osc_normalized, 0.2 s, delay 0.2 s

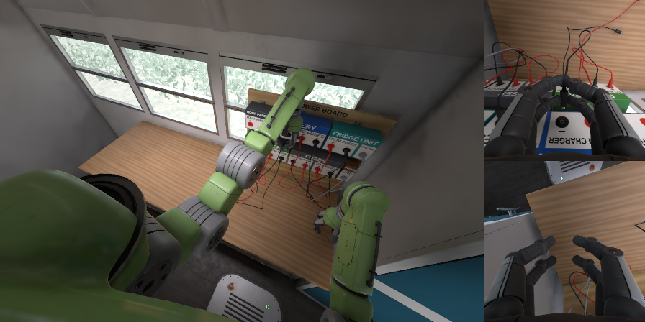R 414 -178 222, 1 0 -100, 24 97 0, 26, tips 19 -21 147, 18 21 147, -18 21 147, -18 -21 146. L 632 73 378, 1 0 -100, 0 100 0, 0, tips 18 2 145, 18 -6 147, -18 -11 145, -18 11 145. Base. Camera 104 31 861, 59 26 -76, 40 -92 0

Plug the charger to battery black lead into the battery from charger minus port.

[0.000, 0.000, 0.000, 0.000, 0.000, 0.000, 0.58, 0.000, 0.000, 0.000, 0.000, 0.000, 0.000, 0.000, 0.000, 0.000, 0.000, 0.000, 0.000, 0.000, 0.000, 0.000, 0.000, 0.000, 0.000, 1.00, 0.000, 0.000, 0.000, 0.000, 0.000, 0.000, 0.000, 0.000, 0.000, 0.000, 0.000, 0.000, 0.000, 0.000, 0.000]
